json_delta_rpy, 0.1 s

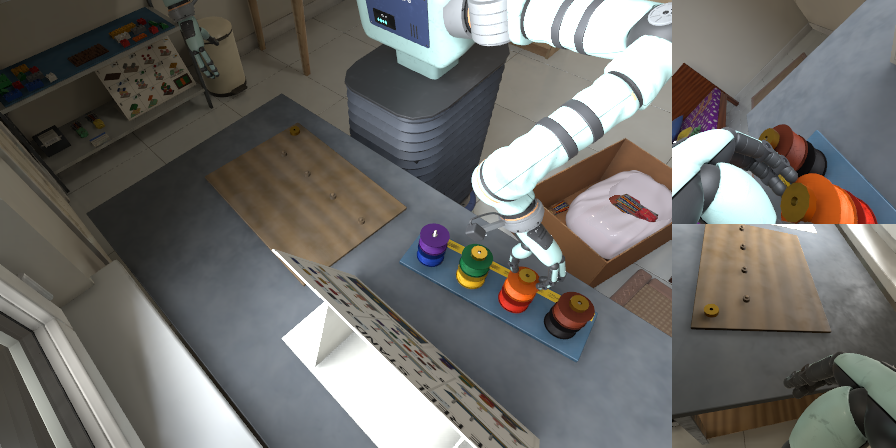R 423 -366 901, -45 -3 -89, 64 69 -34, 81, tips 13 -10 103, 18 89 104, 3 90 105. L 413 556 849, 1 -1 -100, 17 -99 1, 33, tips 12 -17 104, 20 -63 105, 5 -62 105. Base. Camera 873 617 1500, -38 -47 -80, -72 70 -7

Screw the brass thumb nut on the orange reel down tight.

{"left": {"rotation": {"roll": 0.3, "pitch": 0.3, "yaw": 10.9}, "grip": 0.42}}
